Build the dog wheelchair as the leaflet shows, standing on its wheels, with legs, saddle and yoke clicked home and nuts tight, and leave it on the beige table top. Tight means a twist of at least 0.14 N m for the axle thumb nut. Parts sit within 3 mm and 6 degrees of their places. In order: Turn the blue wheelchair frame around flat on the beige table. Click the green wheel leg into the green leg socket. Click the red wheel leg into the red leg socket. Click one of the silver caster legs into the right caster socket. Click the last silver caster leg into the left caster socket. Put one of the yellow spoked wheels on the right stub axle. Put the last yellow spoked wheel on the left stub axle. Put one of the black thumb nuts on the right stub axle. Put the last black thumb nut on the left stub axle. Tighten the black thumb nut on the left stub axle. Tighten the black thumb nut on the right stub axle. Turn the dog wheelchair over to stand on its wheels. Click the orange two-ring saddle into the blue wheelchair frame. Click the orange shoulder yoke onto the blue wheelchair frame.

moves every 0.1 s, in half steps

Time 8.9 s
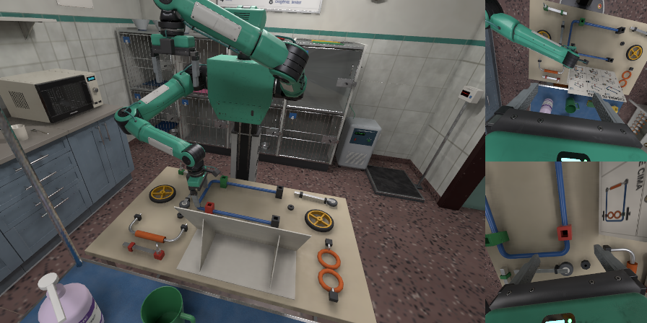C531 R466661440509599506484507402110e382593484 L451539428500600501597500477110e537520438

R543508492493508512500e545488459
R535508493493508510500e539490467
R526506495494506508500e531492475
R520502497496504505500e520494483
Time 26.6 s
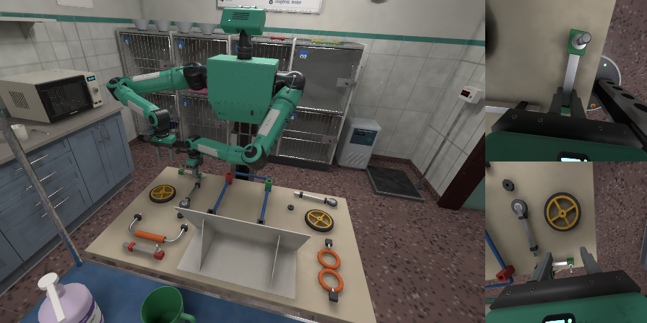C531 R414644487500600500402500522056e345576549 L443686514500600500529500596015e520620463

hold
L504498501
hold
hold
R501508466500488503500e504512468 L502476501
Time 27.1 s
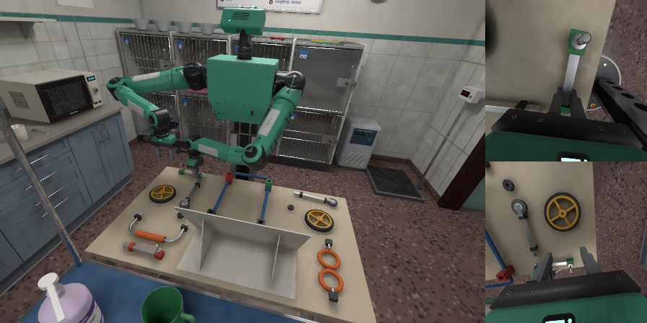C531 R414644487500600500402500522056e345576549 L443686513500600500529500596015e520620462

R500518430502476504500e512524434 L504450501
R500522410502470504500e518528422 L515440496
R500524410501466506500 L528444493
R499522417501464506500 L535450493
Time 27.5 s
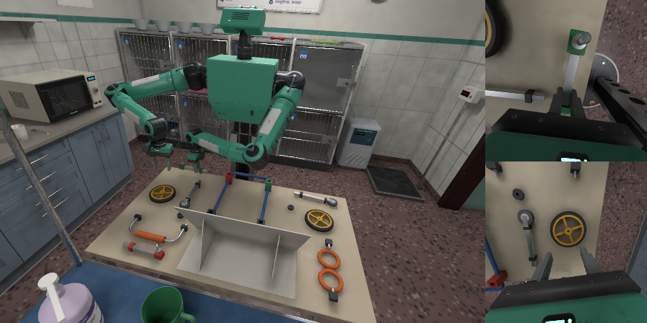C531 R413649470497600501400497501056e348582534 L446675512500600500529500596015e522616458

R500520423502464507503 L535460496
R498518426502464507500 L524476498
R498518429504464505496
R498516429502464504500
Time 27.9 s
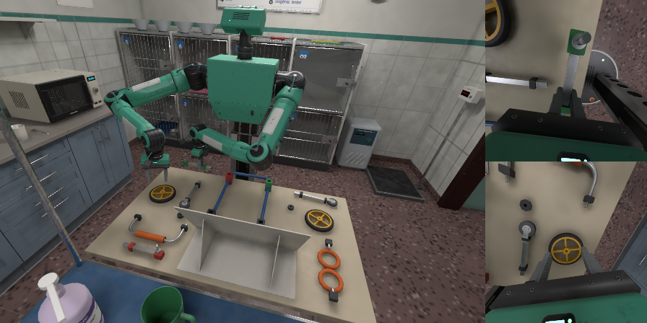C531 R412654453493600503404494474057e354586520 L451670512500600500529500596015e525615455

R500516430502464504494
R498516432504464505500
R498514432504464505500e531500441
R500512430504464505500
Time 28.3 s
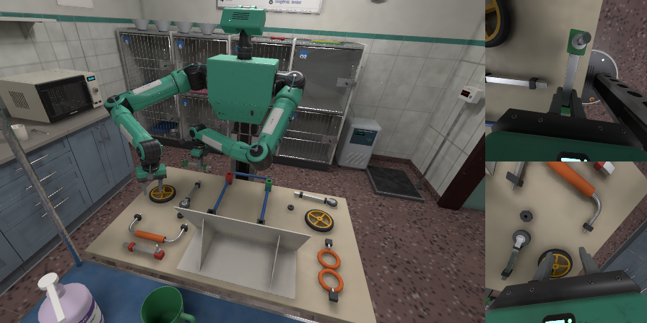C531 R412658438489599503415492448051e360587508 L450670512500600500529500596015e524615455

R499510427504464505500
R499510424506464505500
R498508419506464505503
R499504414505464504500
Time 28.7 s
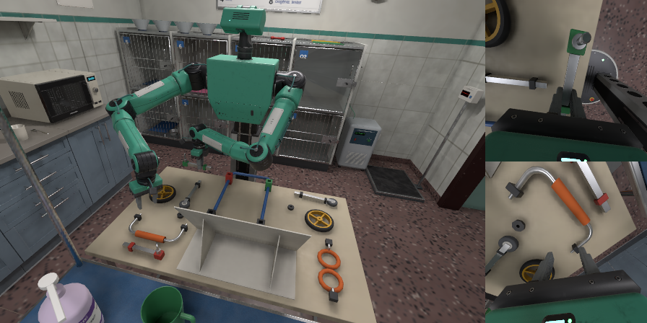C531 R411661421484599505432493427054e369587495 L450670512500600500529500596015e524615455

R498502409505466504496
R498504406506466505500
R499508407506464505500
R498518412506464505500
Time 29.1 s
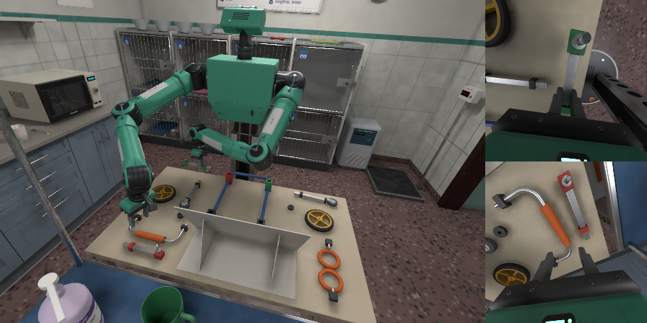C531 R411663401481598506454496411050e383586481 L450670512500600500529500596015e524615455

R497528423506466505500
R499538447505472504500
R500542473503478502500
R499528492500488503500
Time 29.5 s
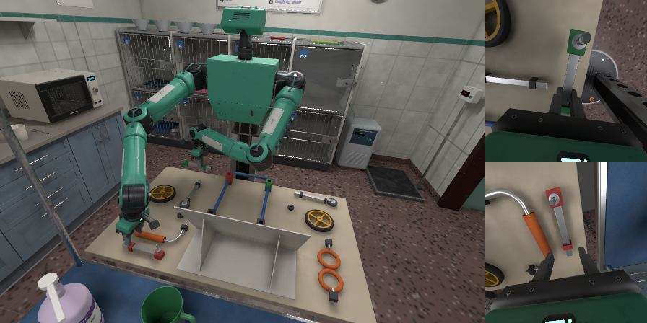C531 R410671388477597506474500404050e398589471 L450670512500600500529499596015e524615455

R500510500499496502500
hold
hold
hold
hold
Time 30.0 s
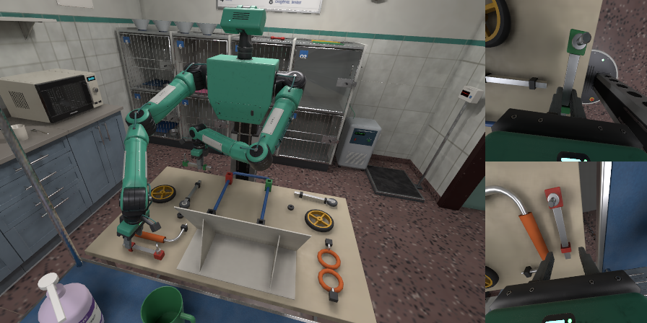C531 R410672388477597506475500403050e399590471 L450670512500600500529499596015e524615455

R506516502
R509534504
R509542504502498501500
R503540502
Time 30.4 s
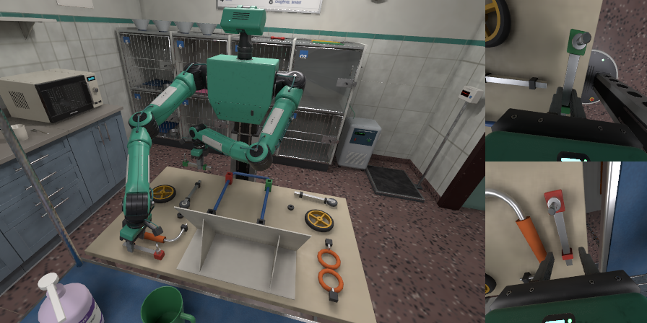C531 R411679388477597506476500403050e403593471 L450670512500600500529499596015e524615455

R503534502
R500524503
R500516503
R500512503
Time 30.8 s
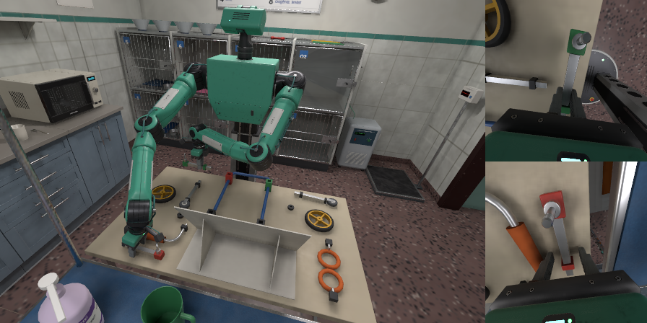C531 R411685388477597506476501403050e407596470 L450670512500600500529500596015e524615455

hold
R503498502
hold
R502496504500500500460
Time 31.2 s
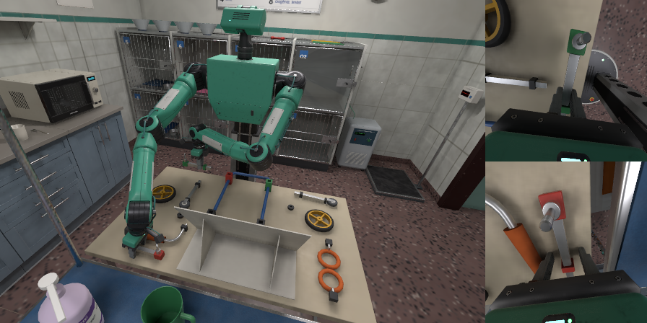C531 R411686388476597506476500403050e408596470 L450670512500600500529499596015e524615455

R502496504500500500460
R503496502500500500460
hold
hold
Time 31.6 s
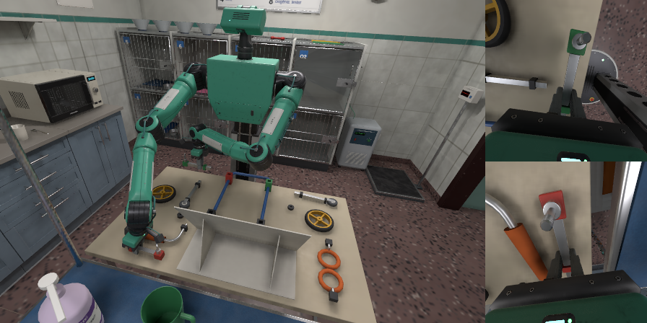C531 R411686388477597506476501403015e408596470 L450670512500600500529499596015e524615455

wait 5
R502494504
hold
hold
hold
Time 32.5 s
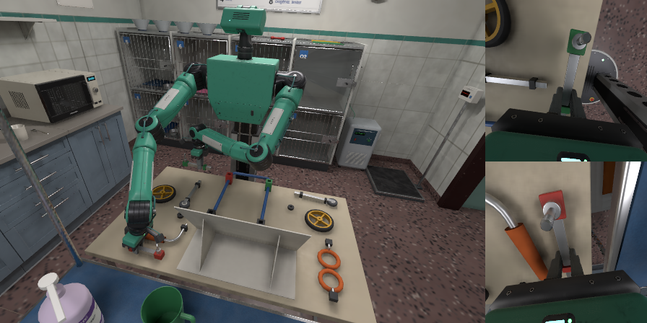C531 R411686388477597506476501403015e408596470 L450670512500600500529499596015e524615455

R503472502 L537492487502502501500
R505448504498500499500 L570486472503506502500e574498460
R508432509498502493500 L585482456510510510500
R516434522498502483500 L583480449514514518500
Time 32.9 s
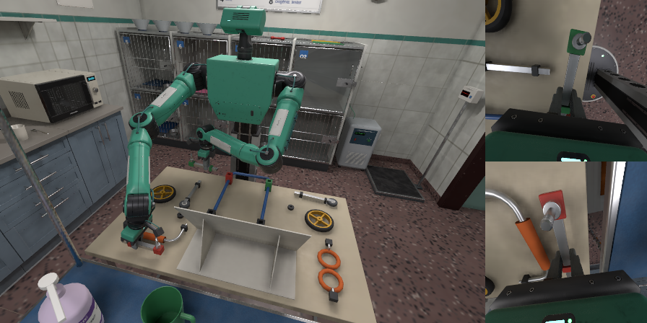C531 R412677389478597505476500403015e400592472 L462668506497600504533497594015e538614449

R527448547495500474500 L578478446516516522500
R540462574492500467500 L571478448518516523500
R548476593493502462500 L566478452521516526500
R550484600493502462500 L563480455521516526500
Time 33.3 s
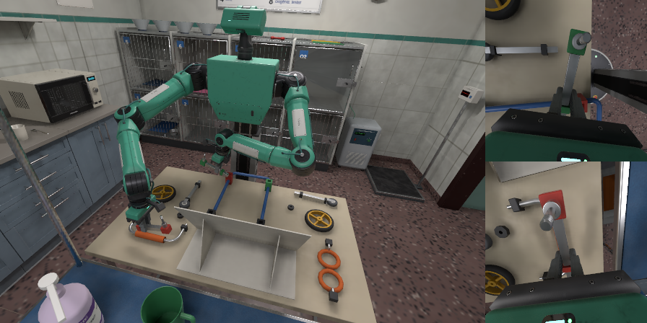C531 R419669403500600500475500403015e380591485 L477663495481596519545492589015e570609441

R552490601492502464500 L562482457521514526500
R555490601492502464500 L563484459524512525500
R554490602493500462500 L563486465525510526500
R550486600491500461500 L563486469525508526500
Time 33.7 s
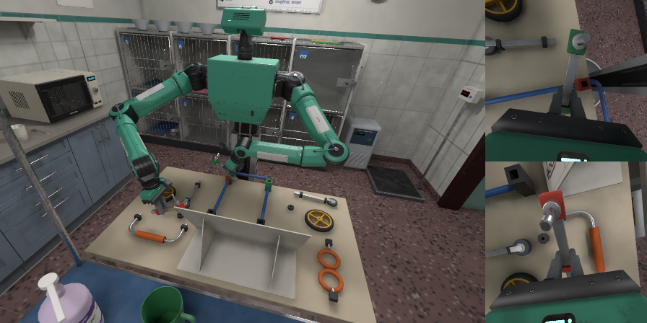C531 R430667424526596494475501403015e365595504 L490660486465586537555487583015e600602445

R549480599491500461500 L565488473525506526500
R549474599490500463500 L568488476524502528500
R549472599490500463500 L570490480523498529500
R549470599490500463500 L574490485523496529500
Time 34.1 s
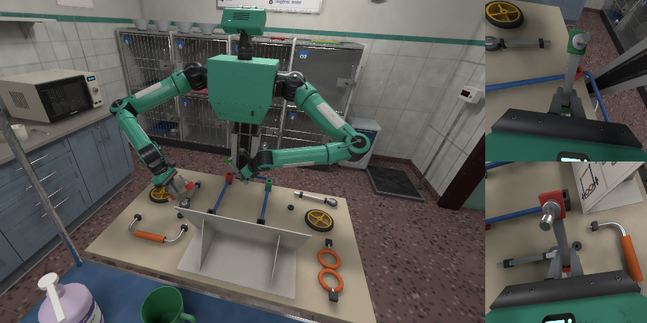C531 R438662442548587488475501403015e356596525 L503657480452572550559484579015e623598456

R548468600490498463500 L576492489521492528500
R546466599490498463500 L578492493519488529500
R545466601492498464500 L578492498517486528500
R543468599492498467500e482476571 L582492501514484528500
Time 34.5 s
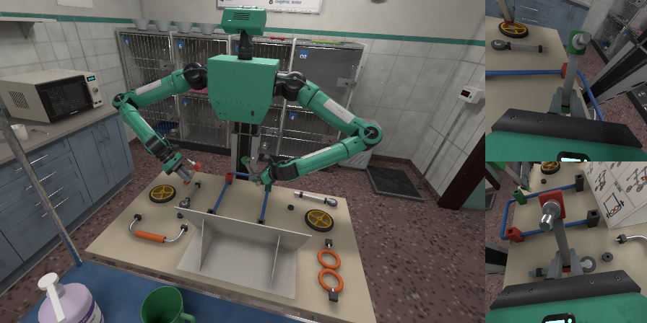C531 R449655466571568483476501403015e350593544 L521656477432549555555485582015e641593473

R543470599493498470500 L584492505511480528500
R545472601493496470500 L585492506509478529500
R548474600493496470500 L586490512506478529500
R550476597491498471500 L586488514506476529500
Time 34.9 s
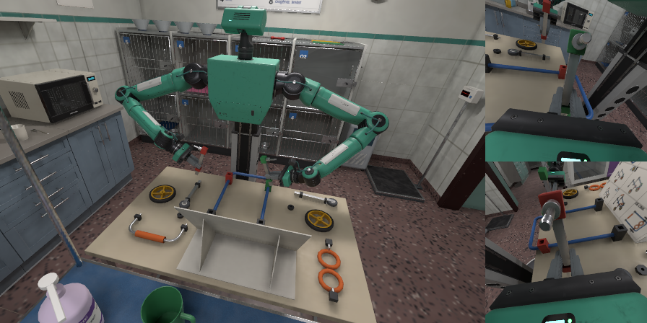C531 R459648487585549481478501402015e348589558 L540654479416530545544490589015e653584490

R559482591493498470500 L587488517504476528500
R566488582493498470500 L583488519501476528500
R568496556493498472500 L573490522500478530500
R559504529496498479500 L559490524499480529500
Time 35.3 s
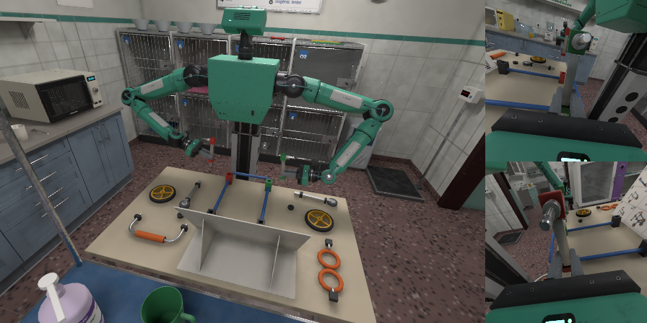C531 R472645504594528480479500402015e351595567 L558652482405510529529495596015e659574499

R536504512497498488500 L525494526499484522500
L494498525499490512500
L485500516499496504500
hold
